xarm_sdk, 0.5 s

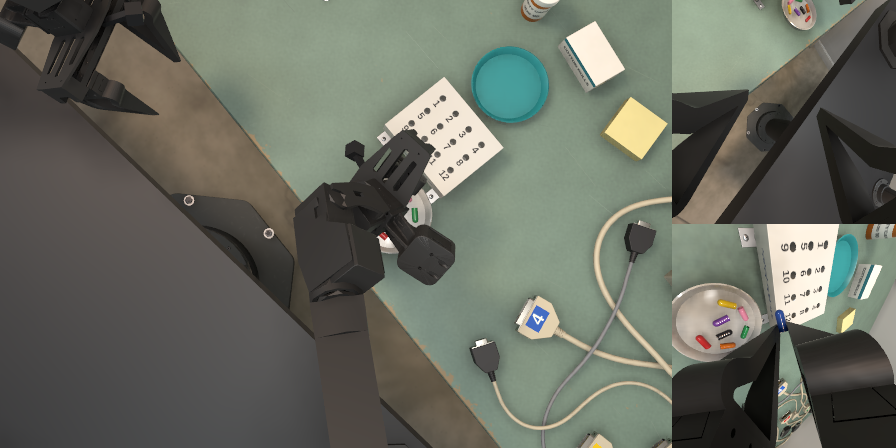R 402 -210 93, 55 -19 -81, 84 8 54, 8. L 273 62 182, 9 -60 -80, -86 -45 23, 66. Camera 258 -217 877, 5 5 -100, 69 -72 0
right.set_servo_cartesian([402.2, -209.8, 93.1, 146.3, 12.0, 87.9])
right.set_gripper_position(103)
left.set_servo_cartesian([273.2, 61.6, 182.4, 163.8, -33.9, -53.5])
left.set_gripper_position(850)

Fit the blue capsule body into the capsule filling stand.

right.set_servo_cartesian([421.5, -210.8, 96.9, 143.3, 25.7, 101.0])
right.set_gripper_position(101)
left.set_servo_cartesian([273.2, 61.4, 182.6, 163.9, -34.0, -53.6])
